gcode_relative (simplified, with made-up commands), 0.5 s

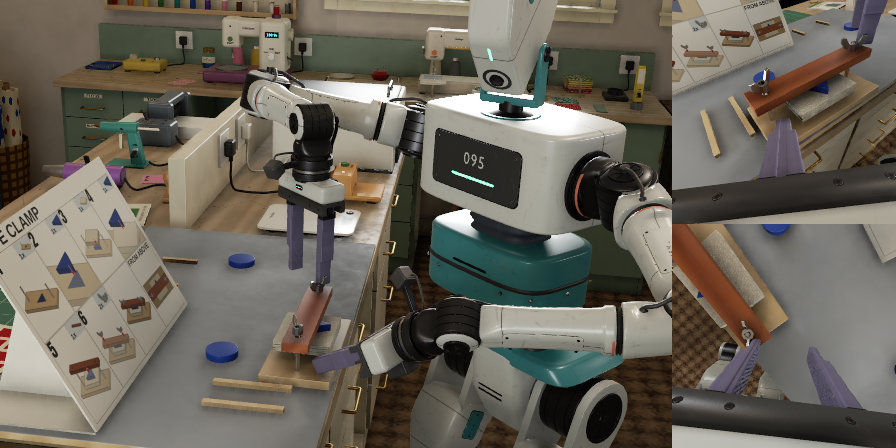R 383 -139 120, 0 0 -100, 0 -100 0, 70. L 495 61 62, 24 -82 -52, -96 -28 -1, 0. Base. Camera 1239 1057 732, -57 -75 -34, -80 60 3

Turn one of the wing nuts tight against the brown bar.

T1 G91 G1 X30.2 Y34.4 Z0.2 A0.0 B0.0 C0.0 S70.4
